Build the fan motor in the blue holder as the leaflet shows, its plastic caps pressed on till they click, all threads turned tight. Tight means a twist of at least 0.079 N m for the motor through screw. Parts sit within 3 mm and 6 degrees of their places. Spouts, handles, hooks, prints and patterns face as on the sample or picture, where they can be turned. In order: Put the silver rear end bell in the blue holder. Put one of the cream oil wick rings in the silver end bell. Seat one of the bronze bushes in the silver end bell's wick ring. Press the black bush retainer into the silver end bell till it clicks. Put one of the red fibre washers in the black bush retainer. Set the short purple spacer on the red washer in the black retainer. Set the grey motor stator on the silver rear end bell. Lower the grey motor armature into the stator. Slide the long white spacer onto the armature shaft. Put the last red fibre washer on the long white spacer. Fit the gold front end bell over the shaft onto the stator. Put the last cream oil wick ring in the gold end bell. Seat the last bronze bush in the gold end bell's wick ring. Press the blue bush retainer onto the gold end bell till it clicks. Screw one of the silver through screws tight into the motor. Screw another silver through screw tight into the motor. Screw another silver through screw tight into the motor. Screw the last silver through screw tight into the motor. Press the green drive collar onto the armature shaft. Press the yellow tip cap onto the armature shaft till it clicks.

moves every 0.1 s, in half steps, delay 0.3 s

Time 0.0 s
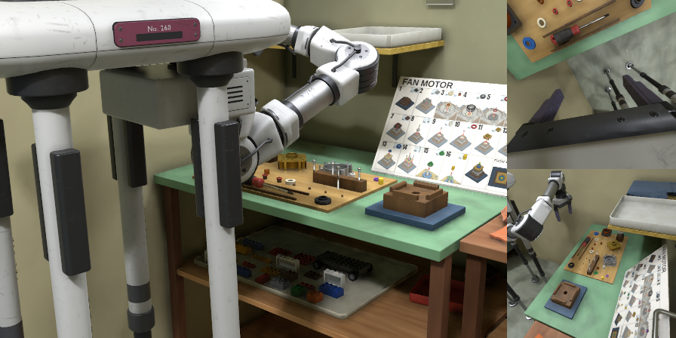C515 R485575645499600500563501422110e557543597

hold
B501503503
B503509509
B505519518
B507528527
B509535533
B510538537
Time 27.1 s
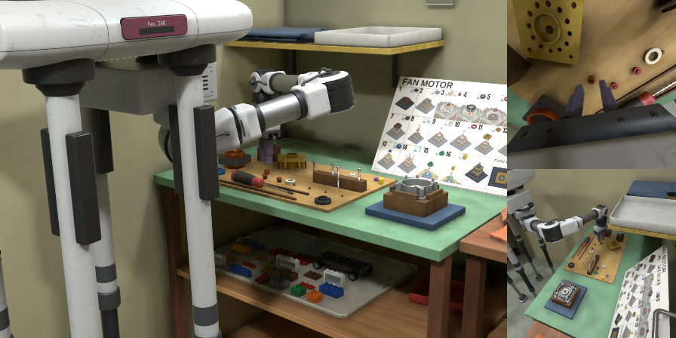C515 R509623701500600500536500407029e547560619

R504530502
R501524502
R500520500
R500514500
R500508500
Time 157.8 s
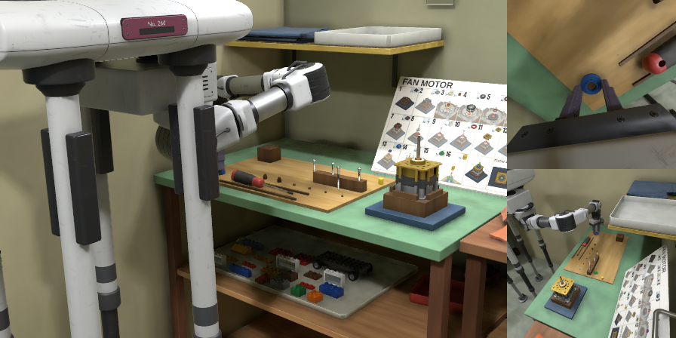C515 R474629705499600500537500407037e535558639

hold
R500500500
hold
R500500500500500500492
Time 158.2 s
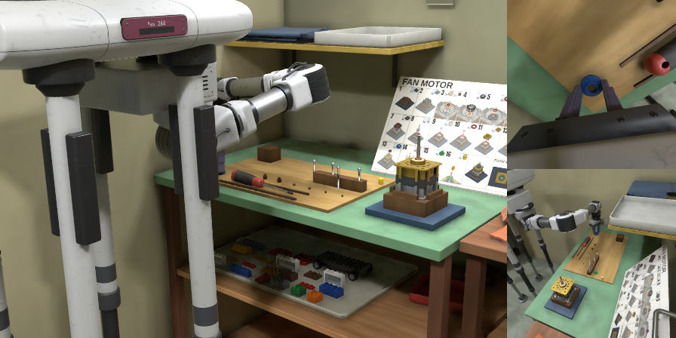C515 R474629705499600500536500407037e535558639

hold
R500500500500500500492
hold
R500500500500500500492
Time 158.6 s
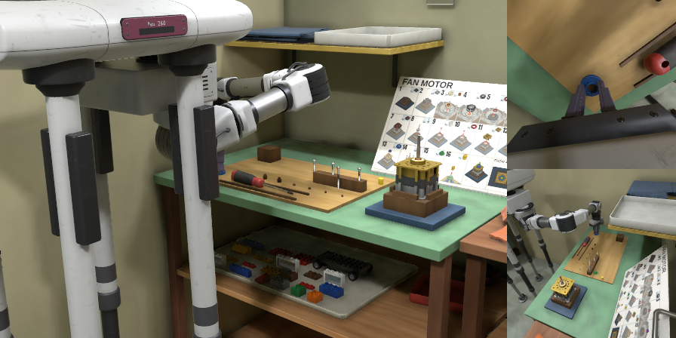C515 R474629705499600500536500407023e535558639

R502488499
R503470498
R521456484
R543450467
R568450450
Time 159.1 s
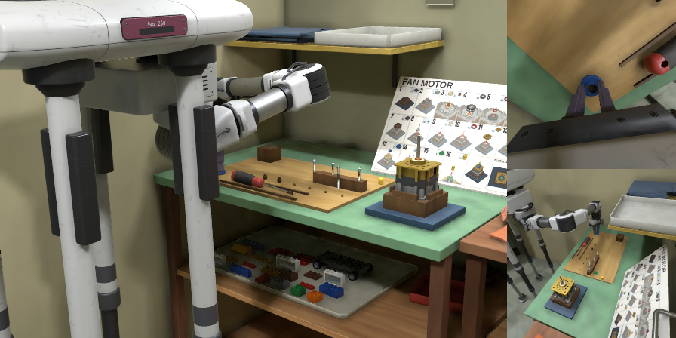C515 R474628705499600500536500407023e535558639

R580454441
R588460434499500498500
R589464432
R589466432
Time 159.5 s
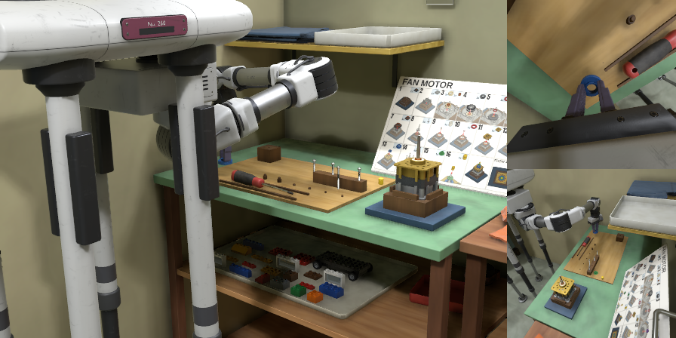C515 R483618698499600500536500407023e542552625

R592468432
R592468432
R592466432
R590466433
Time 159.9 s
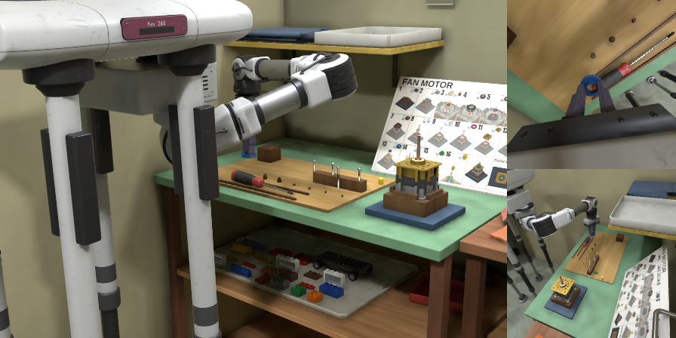C515 R499611686500600500536500407023e548550610

R590466433
R590468433
R592466432
R592466432
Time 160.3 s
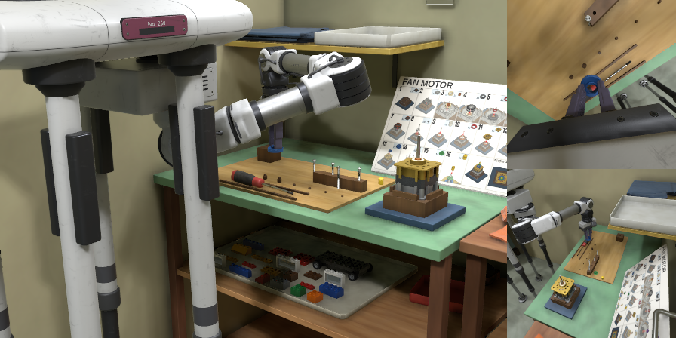C515 R520604671500600500536500407023e551550584

R590466433
R590466433e485500431
R590466433498498501500e482498438
R589466432
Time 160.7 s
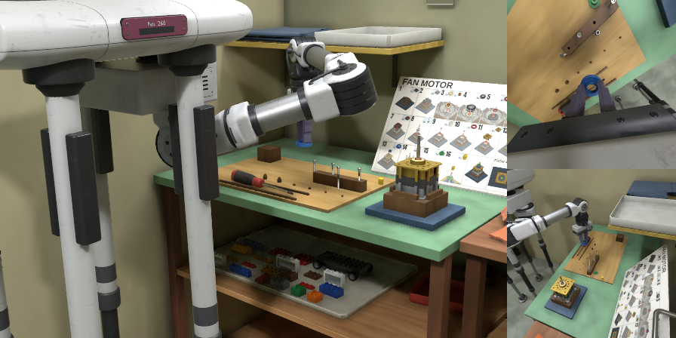C515 R536598660500600500536500407023e550551571

R590468433500500500500
R590466433e481492456
R590466433e474468462
R590466433e476470468
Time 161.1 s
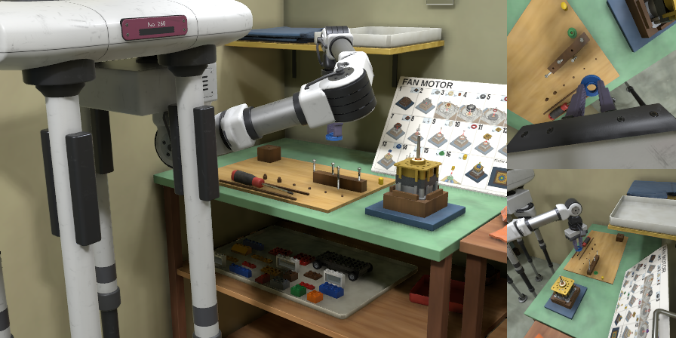C515 R556590645499600500537500407023e546552555

R590466433e483482478
R588470434
R587474436
R577484443
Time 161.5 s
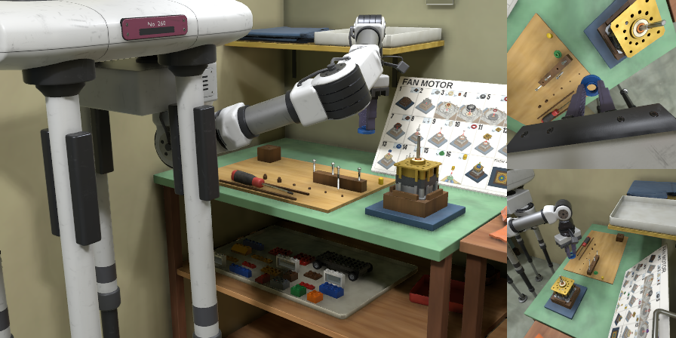C515 R572584633500600500536500407023e543548550

R568494450
R549506465
R533516477
R516518488
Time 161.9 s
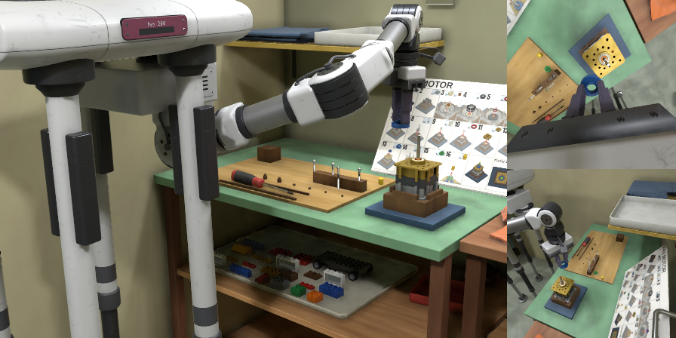C515 R589579620500600500536500407023e542548548

hold
hold
hold
hold
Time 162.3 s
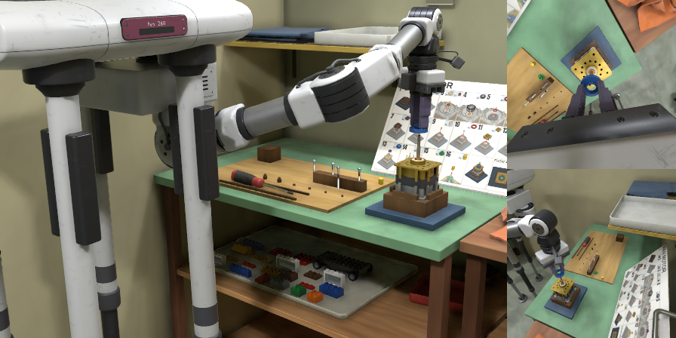C515 R597581615500600500536500407023e542550547

R501500502
R501504502
R501508502
R500512500
R500510500
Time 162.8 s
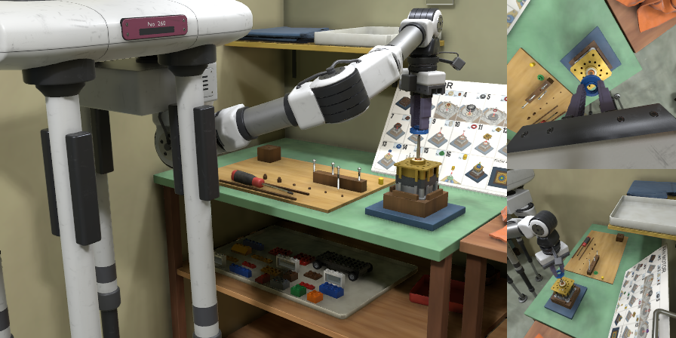C515 R597581615500600500536500407023e542550547

R500512500
R500512500
R500514500
R500512500
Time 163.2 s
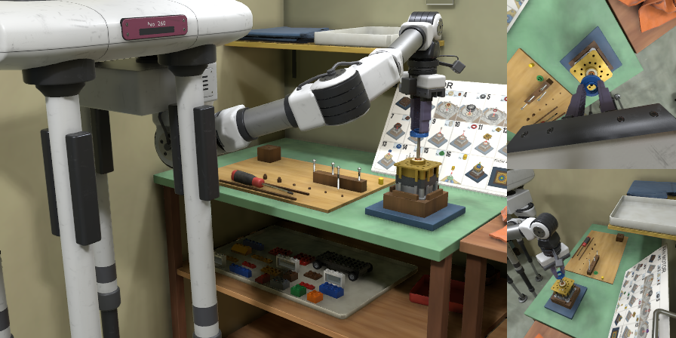C515 R597584615500600500536500407023e543551547

R500512500
R500512500
R500514500
R500512500
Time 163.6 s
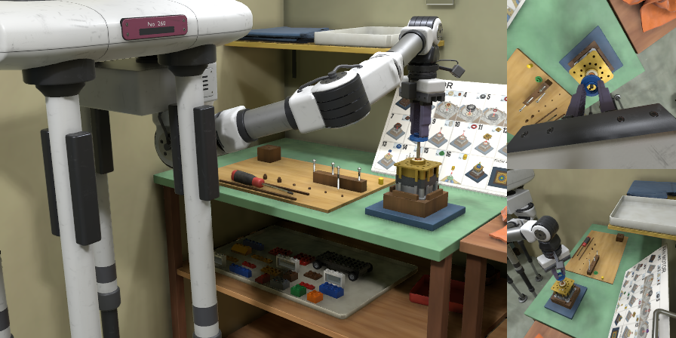C515 R597586615500600500536500407023e543552546

R500512500
R500512500
R500512500
R500512500
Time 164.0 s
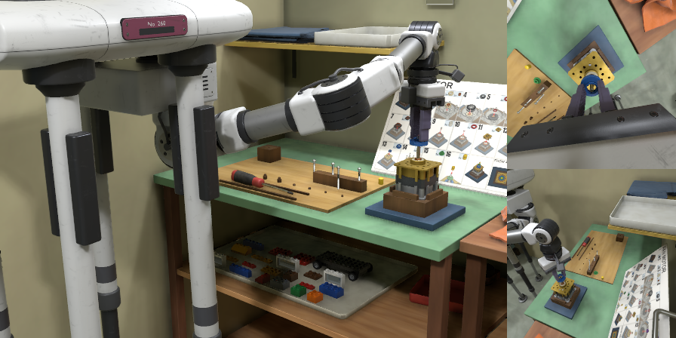C515 R597589615500600500536500407023e543553546

R500512500
R500514500
R501512502
R501512502
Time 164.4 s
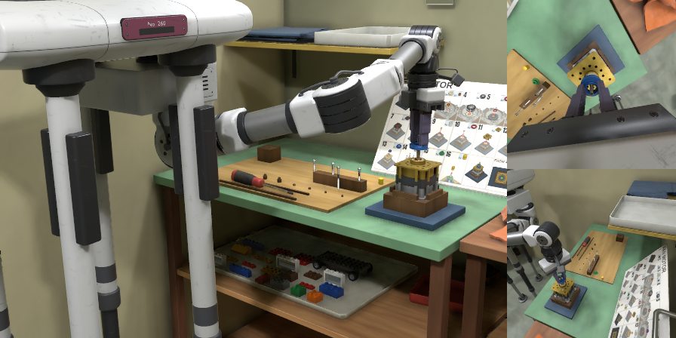C515 R597591615500600500536500407023e543554545

R500512500
R500514500
R500512500
R500512500
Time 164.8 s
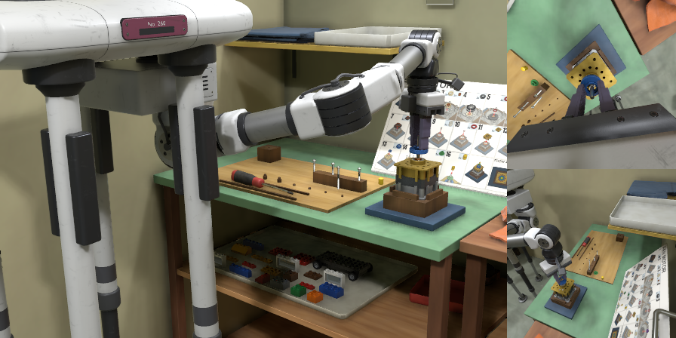C515 R597594615500600500536500407023e543556545

R500512500
R500512500
R500512500
R500512500
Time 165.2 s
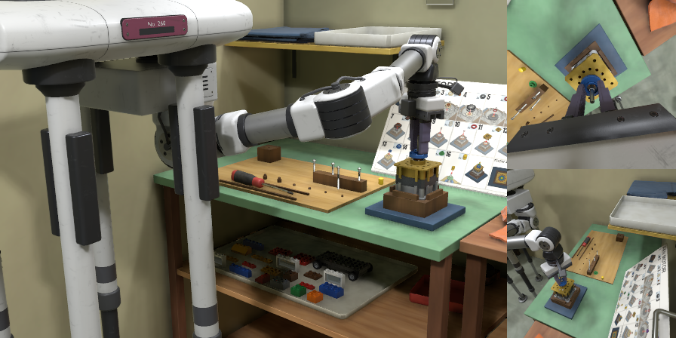C515 R597596615500600500536500407023e543557544

R500500500
hold
hold
hold
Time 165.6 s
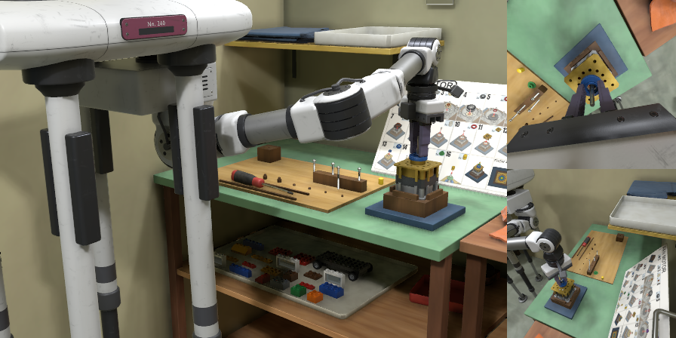C515 R597597615501600500536499407023e543558544

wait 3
R499500498
R498502497
hold
R502500499
R503500500
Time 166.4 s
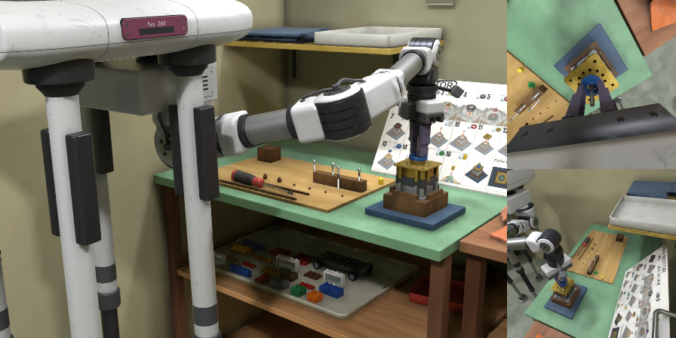C515 R597597615500600500536500407023e543558544

hold
hold
R498500501
hold
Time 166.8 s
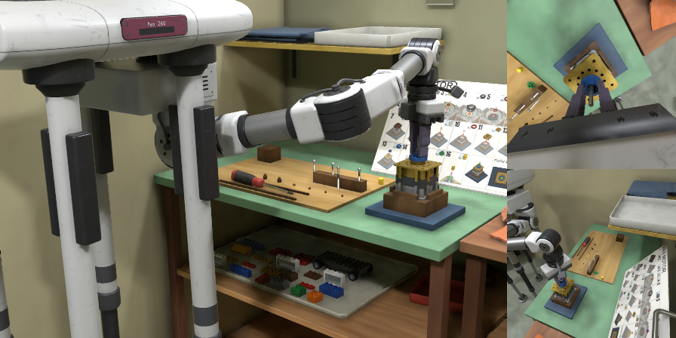C515 R597597615500600500536500407023e543558544

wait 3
R502504499
R502506499
R500508500
R500508500
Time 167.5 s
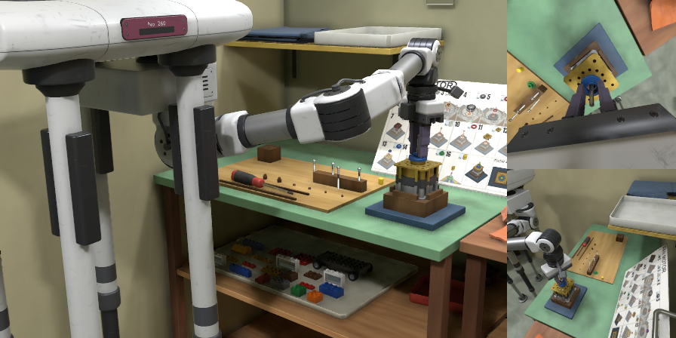C515 R597598615500600500536500407023e543558544

R500508500
hold
R500500500
hold
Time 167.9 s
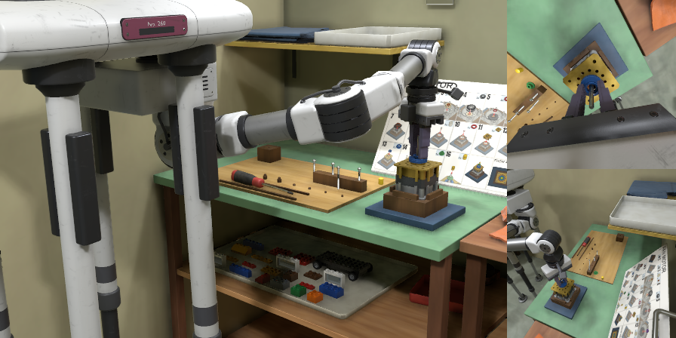C515 R597599615500600500536500407023e543558544

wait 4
R500508500
R500514500
R500518500
R500524500
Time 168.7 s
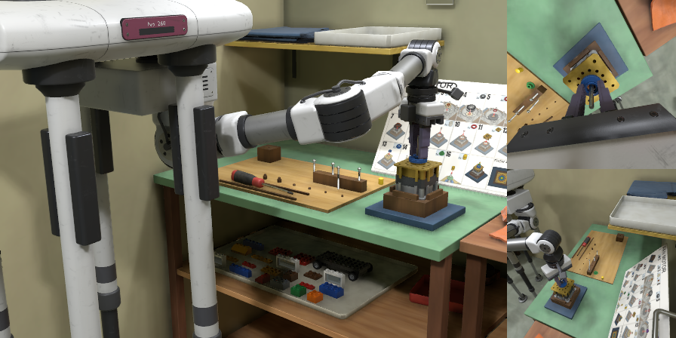C515 R597598615500600500536500407023e543558544

R500530500
R500536500
R502542499
R502548499
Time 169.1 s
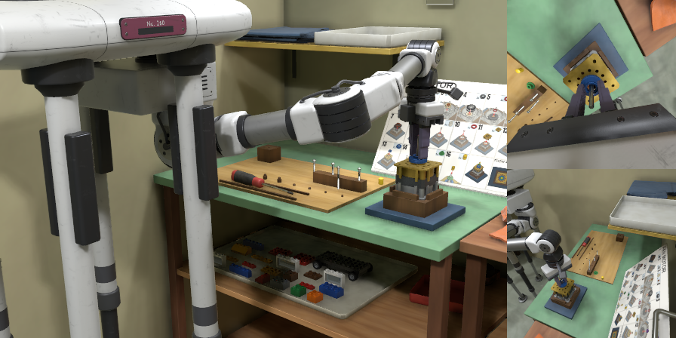C515 R597599615501600500536500407023e543559544

hold
R500546500
hold
hold
R500524500
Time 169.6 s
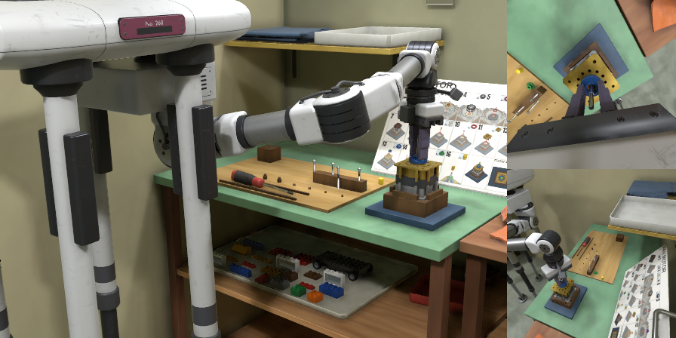C515 R597599615502600500536500407023e543559544

R500506500498500504510
R500502500500500503507
hold
hold
R500498500
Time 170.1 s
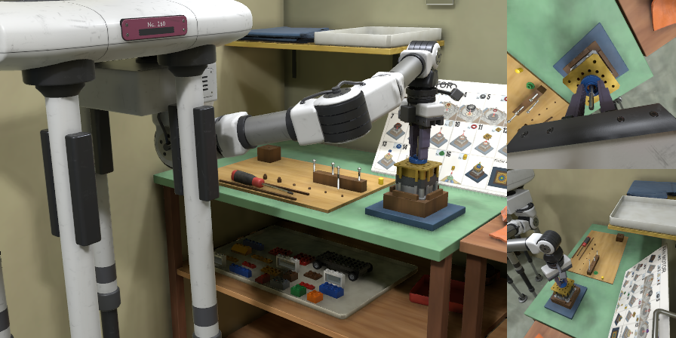C515 R597599615500600500536500407028e543559544

R500482500
R500458500
R500428500
R497414502
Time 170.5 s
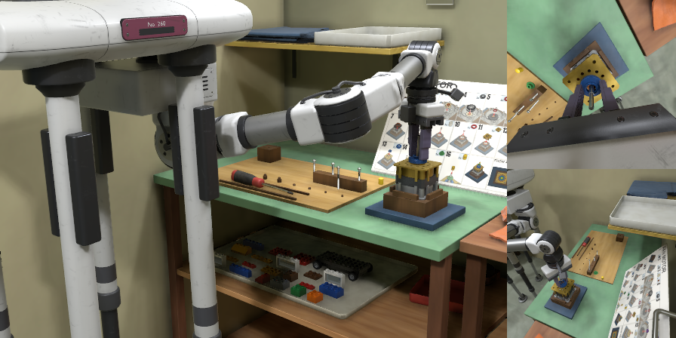C515 R597599615500600500536500407030e543559544

R486420521500496500500
R472444542498490501491
R456490564498480501500
R449530577500472500500
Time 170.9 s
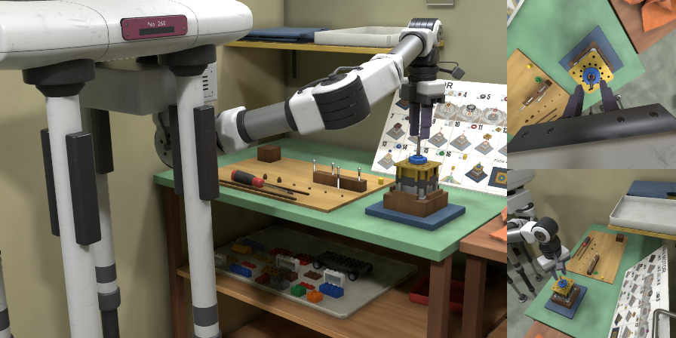C515 R597585615500600500536500407030e543553546

R445560580500468500500
R449568577500468500500
R450572576500470500500
R450572576500470500500
